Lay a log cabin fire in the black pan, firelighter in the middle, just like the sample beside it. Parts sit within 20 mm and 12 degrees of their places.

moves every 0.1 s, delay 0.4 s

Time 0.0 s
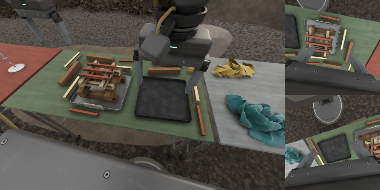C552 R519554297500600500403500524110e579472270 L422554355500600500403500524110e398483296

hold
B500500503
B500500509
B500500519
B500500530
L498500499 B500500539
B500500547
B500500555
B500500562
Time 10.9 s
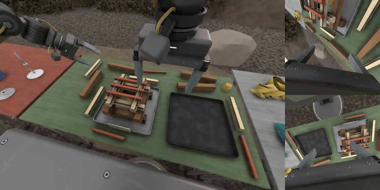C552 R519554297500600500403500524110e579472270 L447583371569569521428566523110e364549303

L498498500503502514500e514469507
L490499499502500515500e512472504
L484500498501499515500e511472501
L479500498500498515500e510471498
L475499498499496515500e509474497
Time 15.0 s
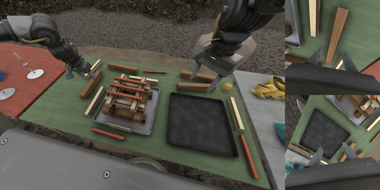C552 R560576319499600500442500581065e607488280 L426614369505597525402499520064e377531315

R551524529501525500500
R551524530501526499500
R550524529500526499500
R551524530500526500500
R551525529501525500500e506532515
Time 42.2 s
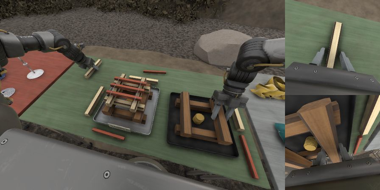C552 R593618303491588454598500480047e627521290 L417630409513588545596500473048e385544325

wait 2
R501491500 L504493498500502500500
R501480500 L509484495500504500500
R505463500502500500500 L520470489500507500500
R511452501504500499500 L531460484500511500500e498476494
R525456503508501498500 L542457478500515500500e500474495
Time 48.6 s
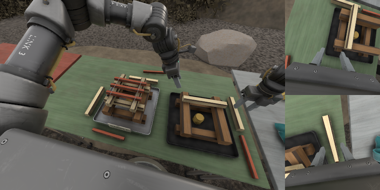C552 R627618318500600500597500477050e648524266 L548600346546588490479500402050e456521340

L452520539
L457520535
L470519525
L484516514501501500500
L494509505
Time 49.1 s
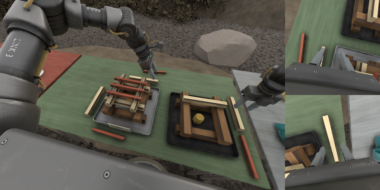C552 R627617318500600500597500477050e649524266 L524607366546588489478499402050e437526342

L498503501
hold
hold
hold
L500508500
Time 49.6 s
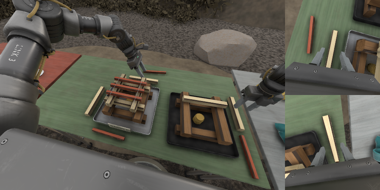C552 R627617318500600500597500477050e649524266 L508616379546588489477500403050e432532343

L500518500
L500526500
L500528500
L500524499
L500516499
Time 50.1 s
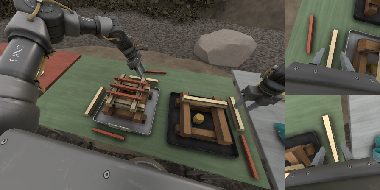C552 R627617318500600500597500477050e648524266 L508618379546588489477500403050e432532343

L500507500
hold
hold
L500500500500500500464
hold
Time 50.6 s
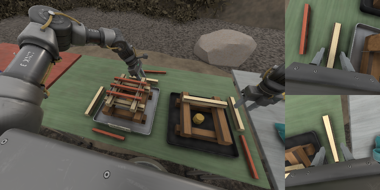C552 R627617318500600500597500477050e649524266 L508629378546588489477500403050e433540345

hold
hold
hold
hold
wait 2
L501491499
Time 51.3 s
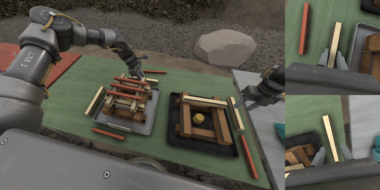C552 R627617318500600500597500477050e649524266 L508630379546588489477500403026e433541345

L502481497
L505463494e498472495
L508448489
L513439483
L517439476
L524444468
L530453460499499500500
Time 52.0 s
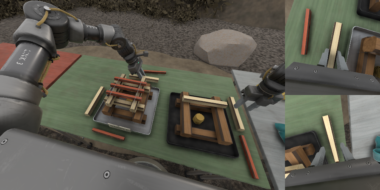C552 R627618318500600500597500477050e649524266 L509623377546588489477500403025e433535344

L536465453
L540475449
L541485447
L542493446500500500500
L542499445e537492496
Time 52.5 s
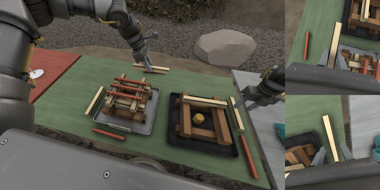C552 R627618318500600500597500477050e649524266 L519594364546588490478500402025e433517339

L543503444e543494495
L543508444e546498494
L543511445e550502493
L541516446e553505490
L539519448
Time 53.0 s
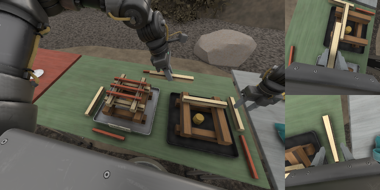C552 R627618318500600500597500477050e649524266 L540587337546588490479500402025e447511336

L537524450
L533524457500499500500
L524521468
L514515481
L506508492
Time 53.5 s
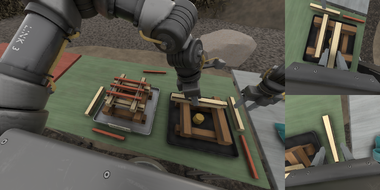C552 R627618318500600500597500477050e648524266 L560593312546588490479500402025e473512332

hold
hold
hold
hold
R499508500e502509502 L499504500
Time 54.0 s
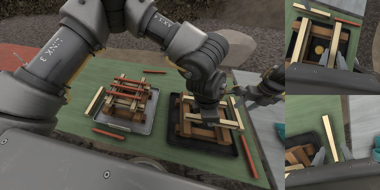C552 R627618318500600500597500477050e648524266 L573603295546588490480500402025e489518327

R499518500e504518504 L499509500
R500527500 L500512500
R501528501 L501511500
R500523500 L500509500
R500515500 L499506500
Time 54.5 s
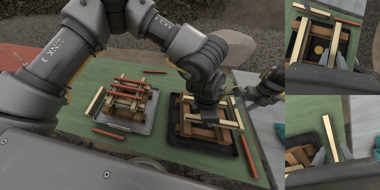C552 R627620318500600500597500477050e649525266 L573604295546588490480500402025e490518327

R499507500
R500502500
hold
R500500500500500500464 L500500500500500500515
hold
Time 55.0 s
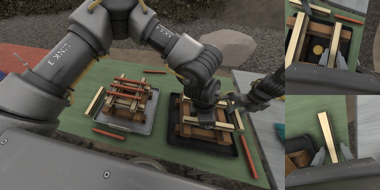C552 R627631318500600500597500477050e650534269 L573609295546588490480500402025e491522328

hold
hold
hold
hold
hold
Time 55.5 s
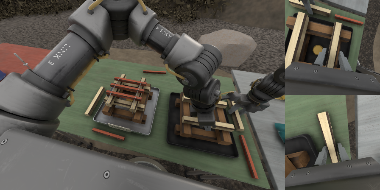C552 R627631319500600500597500477028e650534269 L573609295546588490480500402040e491522328

hold
R498491499 L499492500
R496479498 L496483501500499500500
R491461497 L486470504500495501500
R483447495 L473461508500491503510e475464496
R470441490500499500500 L458460514501486504500e465459496
R458444486 L447466518501483506500e458462497
R448454483499499500500e482463502 L441473521500481506500e455468498
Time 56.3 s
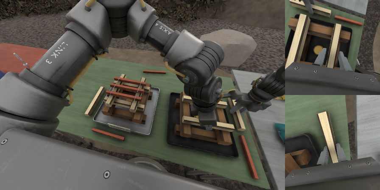C552 R627628318500600500597500477026e650532268 L572606295546588491480500402040e489520328

R442465482499499500500e475460507 L440478522499480507500e453471497
R441478481e474467512 L438482522499479507500e452475496
R447489482499499500500e477480515 L438484521498479507500e451480495
R464500487499499501500e485492514 L437486521498479507500e449483495
R480507493 L436489522497479507500e448487494
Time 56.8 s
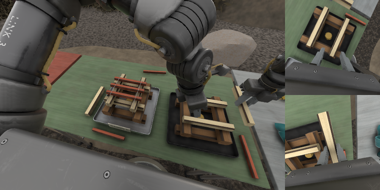C552 R611601313500600501598500478026e645516265 L551588303540591502505500400050e471502327

R492508498 L437492522497479507500e448491493
L436494521497478507500
L435496520496478507500
L435499520496479506500
L434503521495478506500e448509492
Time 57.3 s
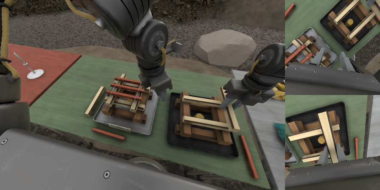C552 R590596306501600500598499480026e636506271 L523581312529595511537500407050e446492324

L435508520495478505500e450512491
L437513519494479505500e453517492
L438518519494479505500e455523494
L441526518495480504500e459528497
L445534517495481503500e463532499
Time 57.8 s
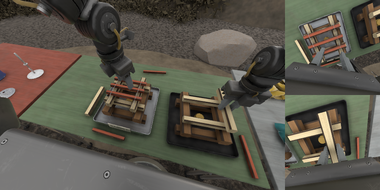C552 R588598306500600500598500480026e636507272 L487579324513598513571499430050e418493321

L451543515495483503500
L457551513496486503500
L465555510497489502500
L474553508498491501500
L483541505498494501500e493526506
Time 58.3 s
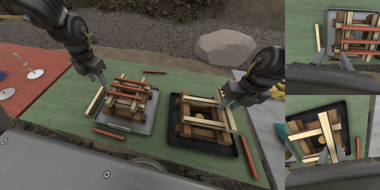C552 R589598306500600500598500480026e636507272 L457589333504600506591499460050e395506318

L490527502499497501500e498514504
L496512501
L499504500
hold
hold
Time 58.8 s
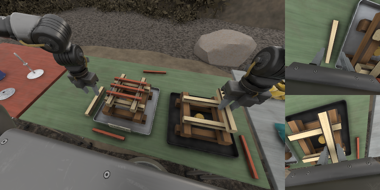C552 R589598306500600500598500480026e636507272 L441614337501600500597499478050e386524320

R500504500 L500509500
R501509500 L500518500
R501512500 L500526501
R500511500 L500528501
R500509499 L500524500
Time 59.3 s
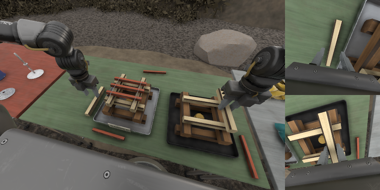C552 R589598306500600500598500480026e636507272 L439617338500600500598500478050e386526321

R500506499 L499516500
L500507500
hold
hold
R500500500500500500515 L500499500500500500464
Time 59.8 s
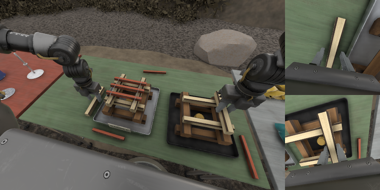C552 R589603305500600500598500480026e636510274 L439629338500600500598500478050e387533324

L500500500
hold
hold
hold
hold
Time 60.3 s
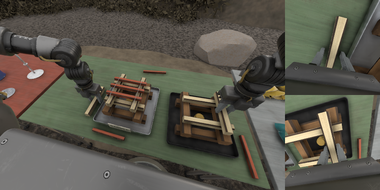C552 R589604305500600500598500480032e636511274 L439631338500600500598500478050e387534325

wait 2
R500493500 L501492499
R501484499 L503481499
R504473494499500500500 L507464498e502475494
R509468487497500500500 L511451497e504465492
R519476474495500501500 L516440496e508460491
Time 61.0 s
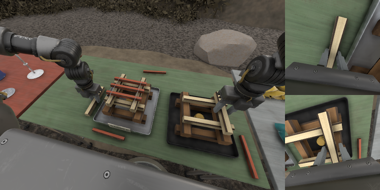C552 R589604305500600500598500480041e636511274 L439631338500600500598500478025e387534325

R528491463493500502500 L521438495e514460492
R535507455491501502500 L529439493e521458494
R537519453490501502500 L537445492e528459496
R536531453490500502500 L547453490e538462501
R533538457491500502500 L554463488e545466505
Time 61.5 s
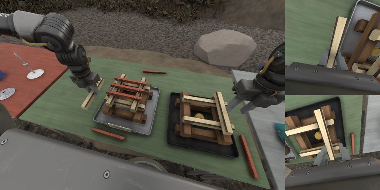C552 R594592298499600495598500480041e639505265 L445609337501600500598500478025e389521322

R527543465492500501500 L560473487e552472508
R520544473494500500500 L563483487e557478509
R512536484496500500500 L565492486500499499500e561485510
R506524492 L566498486e563490510
R502511497 L565503486e565496509
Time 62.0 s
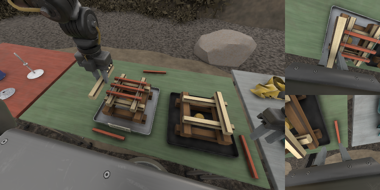C552 R612605276495598479598501479041e654517248 L467584332500600500598500478025e405501321

L566506486e567500506
R500500500 L566510485e567505503
L565512486e566508499
L564515486e565512495
L564516487e564514491
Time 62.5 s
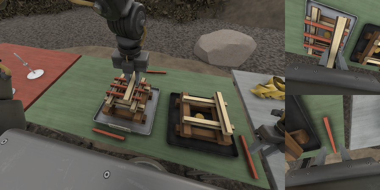C552 R616619269495597475598500479041e658528246 L500582325500600500598500479025e436494325

L564518486e564517488
L564519487e562518484
L560520488
L554518489
L540513492
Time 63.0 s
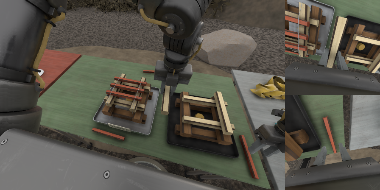C552 R616618269495597475598500479041e658528246 L533588317500600500598500479025e470498324

L526508496
L512503500
L503501501
hold
hold
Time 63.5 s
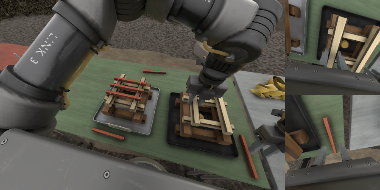C552 R616619269495597475598500479041e658528246 L559597311500600500598500479025e498507315

hold
R500509500 L499504500
R500519500 L499509500
R500526500 L500512501
R500527500 L500511501
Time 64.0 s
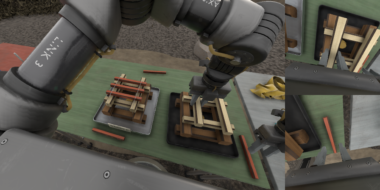C552 R616618269495597475598500479041e658528246 L562598311501600500598499479025e501508313

R500520500 L500509500
R499512500 L499506499
R499505500
hold
hold
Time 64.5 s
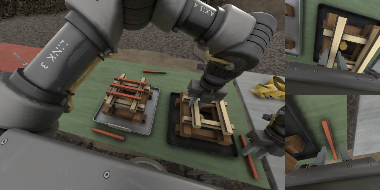C552 R616629269495597474598500479041e659533249 L561602311501600500598499479025e501511314

R500499500500500500467 L500500500500500500515
hold
R500500500
Re499497501
hold
hold
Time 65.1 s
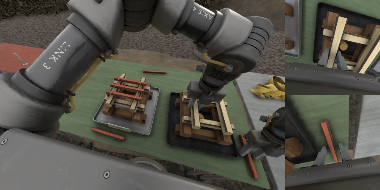C552 R616631269495597475598500479032e659535250 L561603311501600500598499479029e502512315

hold
hold
R499491501500499500500 L500492501
R497479502500497500500 L499483502500501500500
R494460504500494500500 L494471509502506500500
R490445505500490500500e489463499 L488465517504512499500
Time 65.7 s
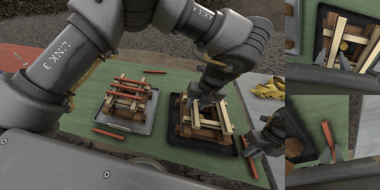C552 R616631269495597475598500479015e658535250 L561603311501600500598499479040e502512315

R484438508500484500500e483455505 L482468529506520497500
R478438512499478500500e473445513 L477477538508526496500
R473446517499473500500e464443520 L474487543509529495500
R470454520499468500500e458447525 L474492544509531494500
R467465520499466500500e458459527 L475496543508531493500
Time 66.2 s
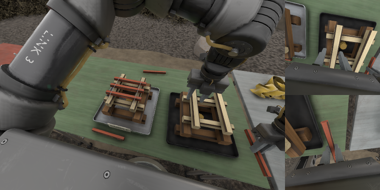C552 R613614271497597475599500490015e656526249 L558592316502600504595500468040e497505313

R467472521500465500500 L475498542507531493500
R466479522500464500500 L476500542506531492500
R466485523500464500500 L476501542505531491500
R465491523500464500500 L475504542505531490500
R465497523500465501500e460487525 L475505540504530490500
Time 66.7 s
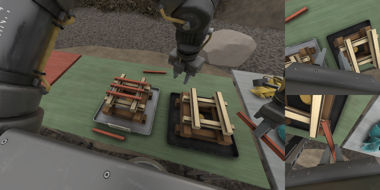C552 R599590280511597476591500541015e639500259 L546586338517598514565499424040e478496320

R466506522500465501500 L477507537502529490500
R470514520500469500500 L480509533501527491500
R478518515500477500500 L485510524501520493500
R487516510500486501500 L491508515500512496500
R495510504501493501500 L496504506500506498500
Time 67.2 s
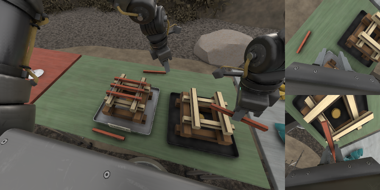C552 R582584292523596487549500587015e618490273 L534588359538592506517500401040e453502331

R499504500
hold
L500499500
hold
hold
